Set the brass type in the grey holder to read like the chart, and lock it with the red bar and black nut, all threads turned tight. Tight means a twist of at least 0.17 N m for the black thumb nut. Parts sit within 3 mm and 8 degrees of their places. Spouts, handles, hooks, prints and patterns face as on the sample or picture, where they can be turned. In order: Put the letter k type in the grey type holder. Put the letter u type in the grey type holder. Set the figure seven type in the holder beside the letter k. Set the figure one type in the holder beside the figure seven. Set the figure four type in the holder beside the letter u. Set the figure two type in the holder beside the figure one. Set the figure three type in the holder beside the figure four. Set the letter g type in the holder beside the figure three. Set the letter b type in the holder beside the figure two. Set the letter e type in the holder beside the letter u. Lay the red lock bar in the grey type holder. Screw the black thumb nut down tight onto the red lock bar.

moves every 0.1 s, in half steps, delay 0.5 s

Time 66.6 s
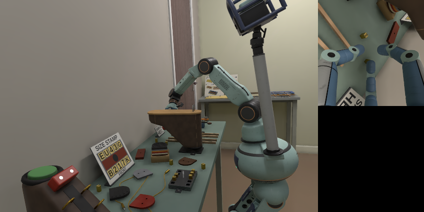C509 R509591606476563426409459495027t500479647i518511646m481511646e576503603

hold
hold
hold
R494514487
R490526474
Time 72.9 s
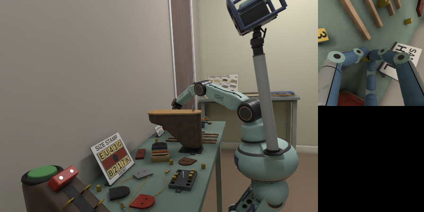C509 R515612653476563426408461497006t500486646i505503642m487508646e574539633

Ri510506504m496502501
Ri507504503
hold
Ri502502501
R501490504
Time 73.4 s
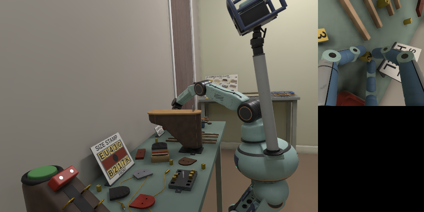C509 R515612653476563426408461497021t500479646i512506643m481511646e575539633

R504478511i501501500
R505468515511496501500
R504464513527488500500
R502464506547478498500
R497468499567466494500
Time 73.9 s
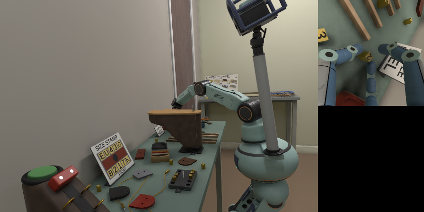C509 R515612653476563426408461497032t500476647i520512647m479513646e575539633

R494476487576458489500
R489486478576454482500
R488498476567458481500
R490508480555464481500
R494516489535476485500
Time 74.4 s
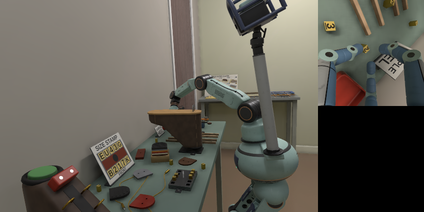C509 R516604657484580442409465477033t500476647i521512647m479513646e575529628

R498522494517488493500
R502518499
R502508499502500499500
hold
hold
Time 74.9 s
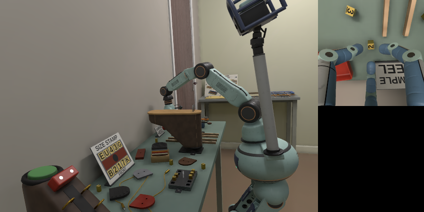C509 R514603653509600497424505435033t500476647i521512647m479512646e571509605

R502522499500502500500t500503500i498499500m502499500
R502540499500504500500t500505500i496497500m504497500
R502534499t500505500i496497500
R502520499t500505500i496497500m504497500
Rt500505500i495497500m504498500
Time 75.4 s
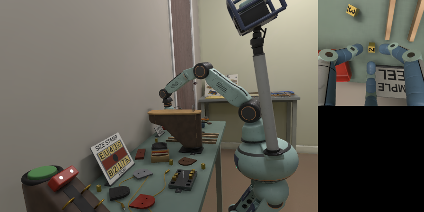C509 R515606653511599502426510434033t500476647i521512647m479512646e570508603

Rt500505500i495498500m504498500
Rt500505500i495497500m504498500
R500498500t500505500i495497500m505498500
R500484500t500503498i496498498m503498498
R499464498t500506496i492495495m508495495
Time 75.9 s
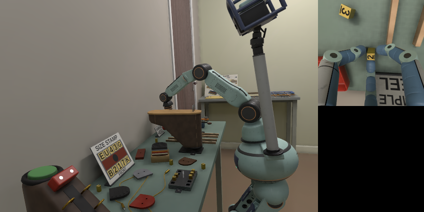C509 R515613653511599502425510435021t500482647i516509647m483509647e568511604

R499432490500498500500t500509494i487492491m512492492
R500406479500496500500t500510495
R500390460500492500500i488493493
R502392441498486501500t500509496m512494494
R503400424498482501500
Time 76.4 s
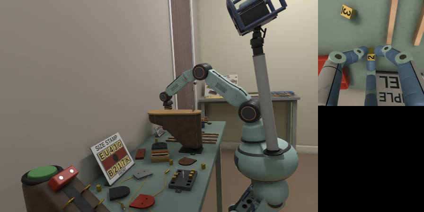C509 R515610653511599502425510435014t500486647i513508647m486508647e569510604

R503408411498480501500
R503418403498476501500
R502424399498474501500
R503426396497472499500
R502428394497472499500
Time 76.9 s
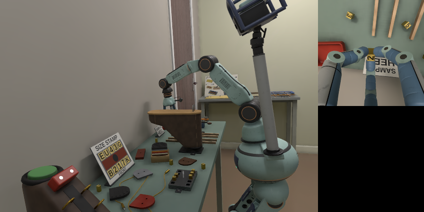C509 R516584642510599502430509429012t500486646i512507646m486507646e576499595

R502430392498472501500
R503434390498470501500
R504440386498470501500
R503450382498472501500
R504460379498472501500
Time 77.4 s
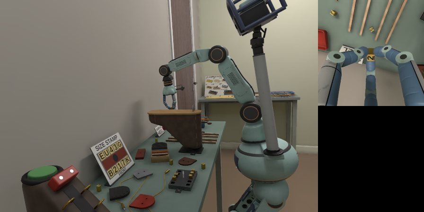C509 R517563615509600504449508414012t500486646i512507646m486507646e588487579

R503468377498472501500
R504478373498472501500
R502488372498472501500
R503500371497470499500
R503508371497470499500
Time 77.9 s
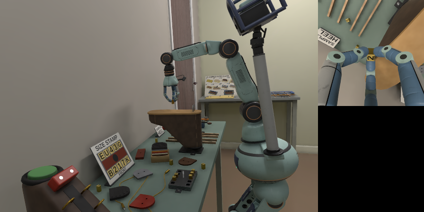C509 R518546584506600506474508404012t500486646i512507646m486507646e599481569

R502518374498472501500
R502526372500472500500
R505538375500472500500
R503546375498472501500
R505554381497472499500
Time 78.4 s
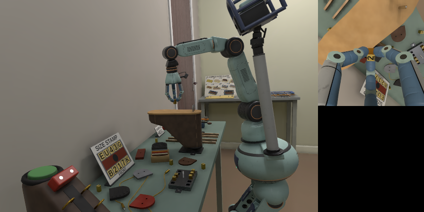C509 R520542550504600508501508400012t500486646i512507646m486507646e602480563

R503562384499470498500
R502568386500470500500
R503572388500472500500
R505576389500472500500
R504576392500474500500
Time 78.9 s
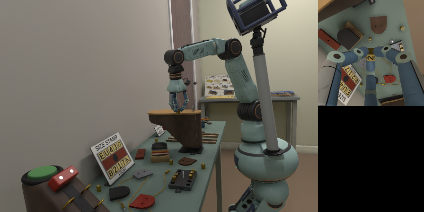C509 R521551517502600509527508404012t500486646i512507646m486507646e596482555

R503582396500478500500
R502588401500482500500i489493494m513495494
R503596415500486500500
R502604428498490501500
R501604449498494501500
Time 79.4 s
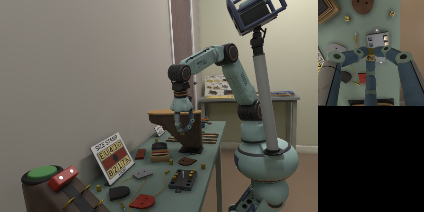C509 R522569487500599511551510415012t500486646i512507646m486507646e586489539

R501594470498496501500
R501568489
R499540498
R500518500
R500506500
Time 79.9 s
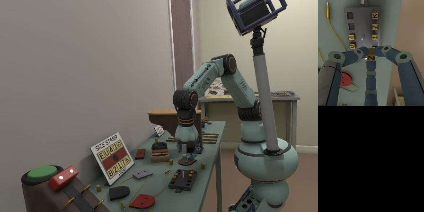C509 R523594464499599512563510423012t500487646i512507646m487508646e577503520

R500502500m512493493
hold
hold
R501502504496502501500
R502504506492504502500
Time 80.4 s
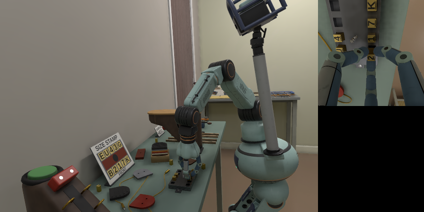C509 R523607461498599512563510423012t500487646i512507646m487508646e574509515

R501504504494504502500
R501504502
R500506500
R500506500
R500508500
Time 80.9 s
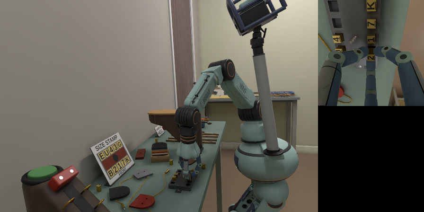C509 R523608461498600510563509422012t500487646i512507646m487507646e574509516

R500508500
R500510500
R500510500
hold
hold
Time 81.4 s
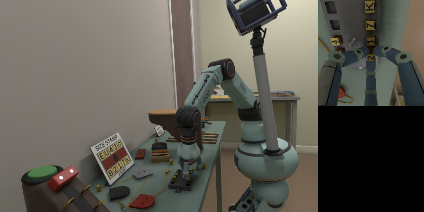C509 R523609462498600508562508422012t500487646i512507646m487507646e574508517

hold
Rt500504498i494496497m506497497
R500498500t500501500i499500500m501500500
Rt500498500i502501500m498501500
R500494500t500496500i503502500m497502500
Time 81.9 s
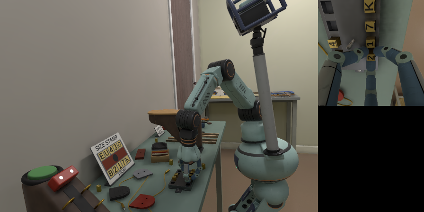C509 R523611462498600508562508422012t500487646i512507646m487507646e574509516

R500482500t500490499i508505499m492504499
R499466503t500491500m493504500
R499436509500502500500t500495500i505503500m496502500
R500406521500506500500
R502392541500512500500
R503392562500516500500
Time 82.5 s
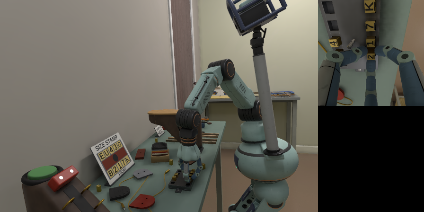C509 R523610462498600508562508422019t500483646i515508647m484509646e574509516

R504400580497522499500
R506410592497526499500
R505420601499530498500
R506424605500534500500
R505428608500536500500
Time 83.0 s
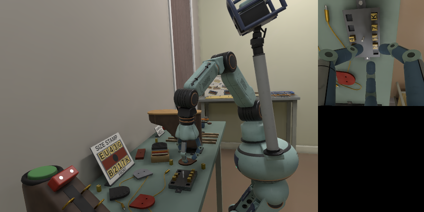C509 R524588468498600508556508418032t500476646i521512646m479512646e579500523

R505430608499536498500
R506432611499538498500
R506438611499538498500
R505444616499538498500
R506454618501536497500
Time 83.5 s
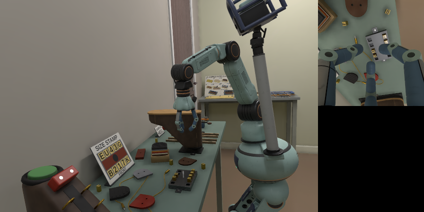C509 R525565494499600505532505406032t500476646i521512646m479512646e589486543

R507462622501536497500
R506470626501536497500
R507480630501538497500
R505490628502536499500
R505500628502536499500
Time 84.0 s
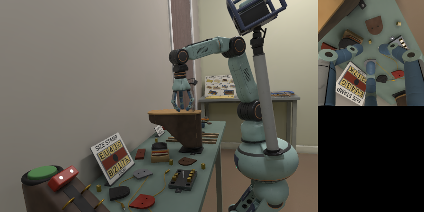C509 R527548525502600503498503400032t500476646i521512646m479512646e602480559

R505508630501538497500
R507518628503536497500
R505526628503536497500
R504536627503536497500
R504546625503536497500
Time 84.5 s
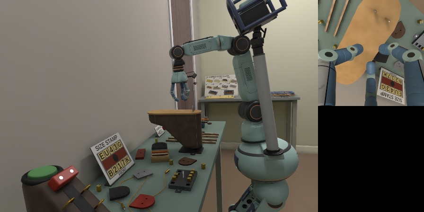C509 R529542559504600501465502406032t500476646i521512646m479512646e612477565

R504556618503538497500
R503562616503538497500
R503568615503536497500
R502574613503536497500
R501574609503534497500
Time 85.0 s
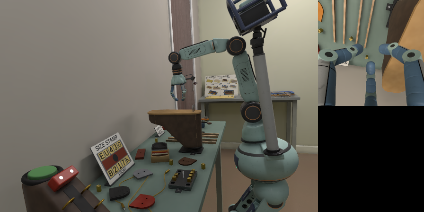C509 R530549593507600499435504424032t500476646i521512646m479512646e609478568

R503576608503532497500
R504582606503530497500
R504590599503524497500
R507600588504518499500
R508606573504514499500
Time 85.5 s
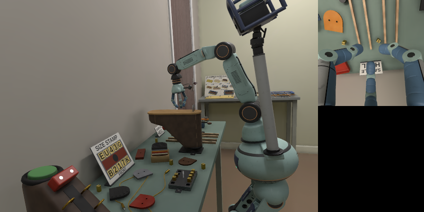C509 R531566624509600497414506450032t500476646i521512646m479512646e597483578

R509604548502508499500
R508594527
R508568512
R505542503
R502520499
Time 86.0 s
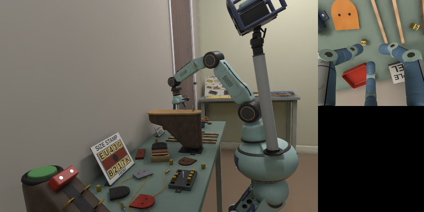C509 R532589650511599496405509471032t500476646i521512646m479512646e585493595

hold
hold
hold
R500516500t500504500i496498500m504498500
R501532502
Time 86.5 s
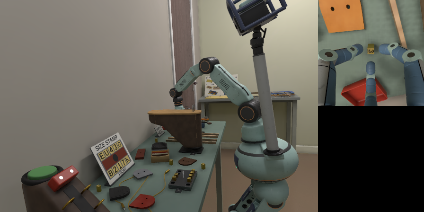C509 R534607655511599496404510474032t500476646i521512646m479512646e579501604

R501528504t500504500i496497500
R501514502t500504500i496497500m504498500
R500504500t500504500i496497500m504498500
Rt500504500i496498500m504498500
R500500500t500504500i495498500m504498500
R500498500t500504500i495498500m504498500
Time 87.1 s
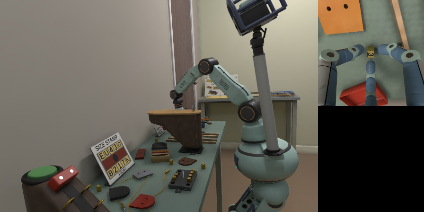C509 R534611655511599496404510474027t500479646i518511647m481511646e578503605

R500484500t500501499i498499499m502499499
R499464498t500504497i493496495m506496496
R500430492500502500500t500508496i489493493m511494494
R498404480500504500500t500509496i488493493m512493493
R494390460500508500500
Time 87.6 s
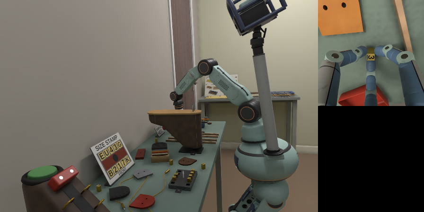C509 R534613655511599496404510474015t500484647i513508647m486508647e577503605

R492392442500510500500
R490400428500514500500
R488406416500518500500
R487414406500520500500
R487420399500522500500
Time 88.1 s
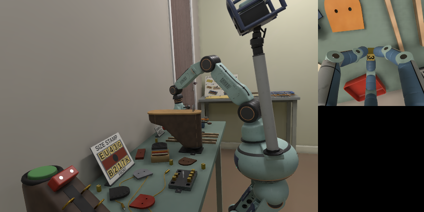C509 R534599653511599496404509475012t500485646i512507646m487507646e582498600

R487422397500522500500
R484422396498522501500
R484428396498522501500
R485436392498524501500
R485444385498524501500
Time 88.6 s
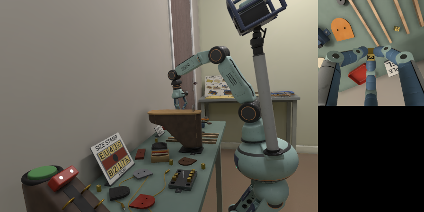C509 R532572632509599496401509489012t500485646i512507646m487507646e592486584

R484452381498522501500
R482464378498522501500
R482474376498522501500
R481486374498522501500
R481496372498524501500
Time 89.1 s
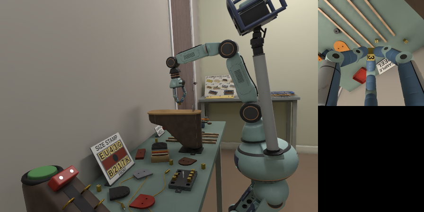C509 R528552604508600495401508510012t500485646i512507646m487507646e602480572

R481510367498524501500
R482520369498522501500
R483532371498522501500
R482544376496524501500
R483554380496524501500i489492494
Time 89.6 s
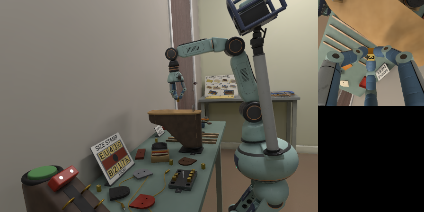C509 R524542571506600493405508530012t500485646i512507646m487507646e606479567

R484560383498522501500
R486568389498522501500
R485574393496522499500
R486578395496522499500
R485582393498522501500
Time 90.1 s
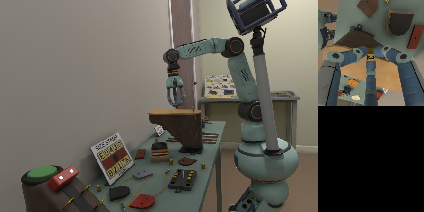C509 R520548536504600492414508550012t500485646i512507646m487507646e601480562

R487586397498518501500
R488592403496516501500
R490600415496512501500
R490606430498508501500
R493604452498506501500
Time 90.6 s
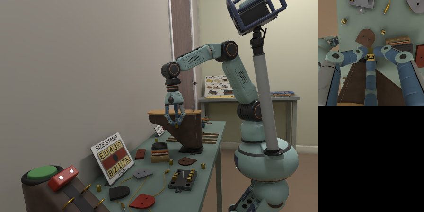C509 R516566507503599490426509567012t500485646i512506646m487507646e589485552

R495596472
R498570488t500509496m510493495
R501542496
R502520499
R500508500
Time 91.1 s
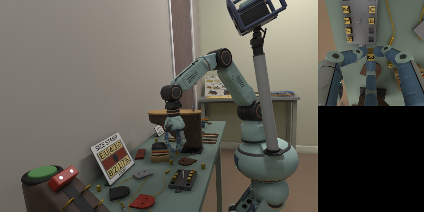C509 R513591483502599489436509576012t500485646i512506646m487507646e576496537

hold
hold
hold
R497500499504504501500
R497502497506508500500
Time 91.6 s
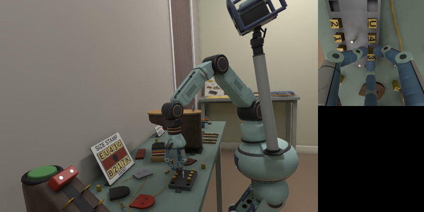C509 R513607479501599488437510577012t500485646i512506646m487507646e571502532

R497504497504506499500
R499506498502502499500
R501506502
R501506502
R500508500
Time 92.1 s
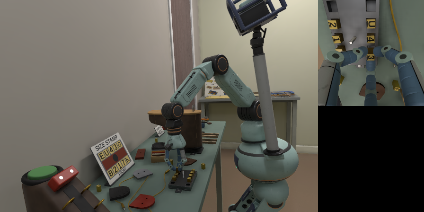C509 R512607479501600490438508578012t500485646i512506646m487507646e571502532

R500510500
R500510500
R500510500
R500506500
hold
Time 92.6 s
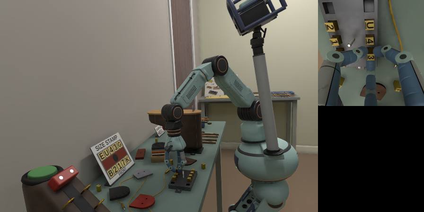C509 R512609478501600492440507580012t500485646i512506646m487507646e570503531

hold
Rt500505498i495497497m505496497
Rt500499500i499500500m501500500
R500498500t500498500i502501500m498501500
R500494500t500496500i503502500m496502500
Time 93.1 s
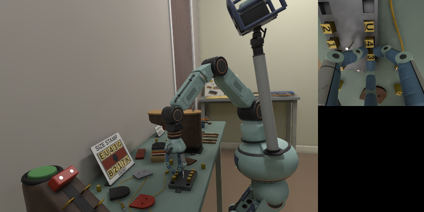C509 R512611478501600492440507580012t500485646i512506646m487507646e569504530

R500486500t500492500i509505500m493504500
R497478503
R488472508t500496500i505503500m496503500
R481468514
R483452514
R487432511500502500500
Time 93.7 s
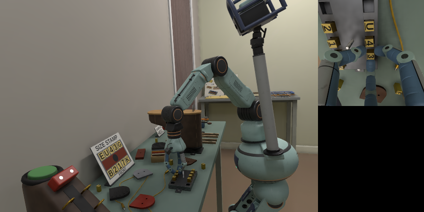C509 R512610478501600492440507580019t500481646i514508647m484509646e569504530

R491406519500506500500
R496390533502508499500
R493388552502510499500
R492392568501514497500
R489398579503516497500
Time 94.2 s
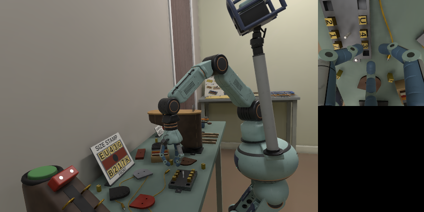C509 R509600481501600491440507580032t500476646i521512647m479512646e571502533

R488402583504518499500
R490406587504518499500
R488410590504520499500
R488420596504520499500
R486428603503518497500
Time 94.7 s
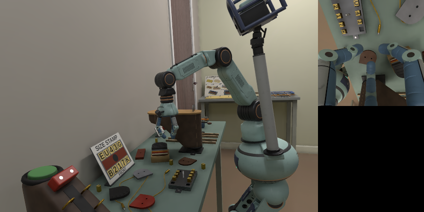C509 R507571494501600492448507585032t500476646i521512647m479512646e578493542

R487438613503518497500
R485452620504520499500
R487466624504520499500
R485476626504520499500
R485488626504518501500
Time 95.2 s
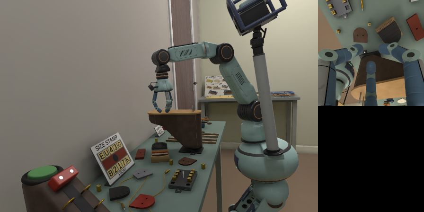C509 R504547519500600494464506593032t500476646i521512647m479512646e584487553

R485496631504518501500
R486500628504520499500
R486502628504520499500
R484510629502520499500
R485520624503518501500
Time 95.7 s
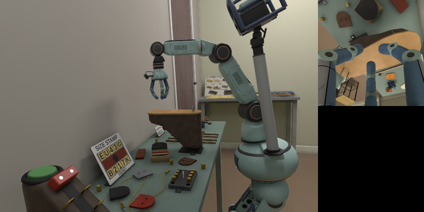C509 R500536553501600496482504598032t500476646i521512647m479512646e585486562

R488544615504518501500
R490568602504518501500
R492594576504518501500
R495612552504518501500
R498624528504516501500
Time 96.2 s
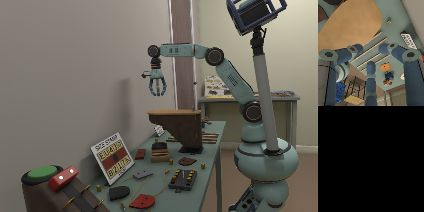C509 R496537588501600497500503600032t500476646i521512647m479512646e580490572

R499628509502514499500
R499628498502512499500
R499626496503508501500
R496612493501504502500
R491594492
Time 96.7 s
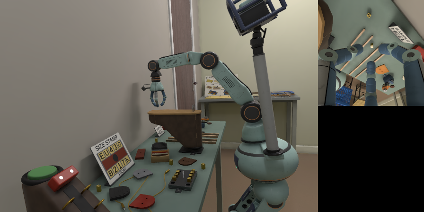C509 R494560609500600500517500599032t500476646i521512647m479512646e575494580

R489568491
R486548490
R480532483
R474524479
R478520482
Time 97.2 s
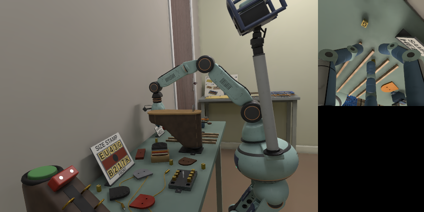C509 R492593609500600500525499597032t500476646i521512647m479512646e570499582

R484518488
R492512496
hold
hold
hold
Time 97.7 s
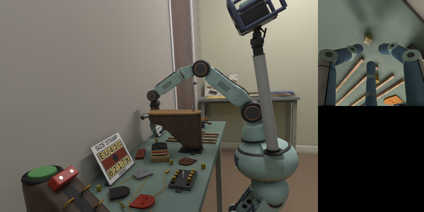C509 R487604605500600500525499597032t500476646i521512647m479512646e563505582

R500520500t500505500i496498500m504498500
R502540499500498500500
R501536497t500505500i495498500m504498500
R499520498t500505500i495498500m504497500
Rt500505500i495497500m504497500
Rt500505500i496497500m504497500
